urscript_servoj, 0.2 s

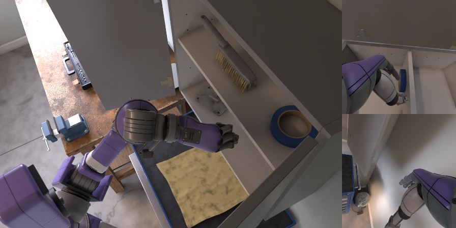R joints 8 138 66 88 120 -97 42, 362 -193 210, 0 0 -100, 100 0 0, 96, tips 15 -12 123, 21 106 124, 4 106 125, -13 107 122. L joints 160 35 -77 64 58 -93 -18, 517 326 334, 44 67 -61, -90 35 -27, 24, tips 15 -19 124, 15 -74 125, 6 -44 75, -10 -40 66. Torso joints 482. Camera 562 -25 1009, -24 46 -85, 94 31 -10
servoj([0.1417, 2.4154, 1.1606, 1.5423, 2.0927, -1.6937, 0.7370]) # right
rq_move(0) # right
set_thumb([0.015, -0.012, 0.123]) # right
set_index([0.021, 0.106, 0.124]) # right
set_middle([0.004, 0.106, 0.125]) # right
set_ring([-0.013, 0.107, 0.122]) # right
servoj([2.7851, 0.6149, -1.3374, 1.1136, 1.0166, -1.6259, -0.3149]) # left
rq_move(190) # left
set_thumb([0.015, -0.019, 0.124]) # left
set_index([0.015, -0.074, 0.125]) # left
set_middle([0.006, -0.044, 0.075]) # left
set_ring([-0.010, -0.040, 0.066]) # left
set_torso([0.482])

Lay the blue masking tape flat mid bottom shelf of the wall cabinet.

servoj([0.1399, 2.4148, 1.1598, 1.5454, 2.0926, -1.6917, 0.7383]) # right
servoj([2.7289, 0.6426, -1.3081, 1.0797, 0.9407, -1.5067, -0.4357]) # left
rq_move(189) # left
set_index([0.015, -0.075, 0.125]) # left
set_ring([-0.010, -0.040, 0.067]) # left
set_torso([0.483])
